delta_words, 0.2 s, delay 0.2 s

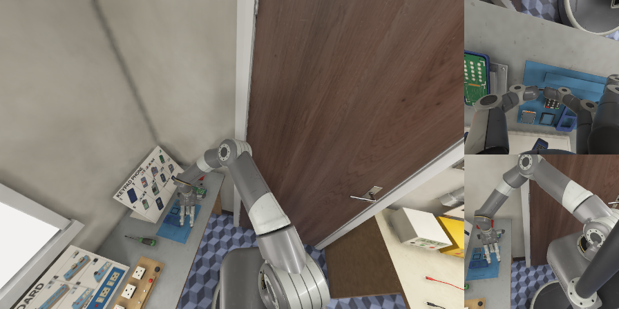R -258 957 465, 0 100 -3, -8 -3 -100, 6, tips 0 -17 158, 30 121 160, 0 13 160, -30 118 163. Base. Camera 1000, 0 71 70, 100 0 0

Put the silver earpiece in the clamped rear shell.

R left 26 up 7 away 88 cw 7 close 3t500501499i500500500m500498499r500503497 B500500500
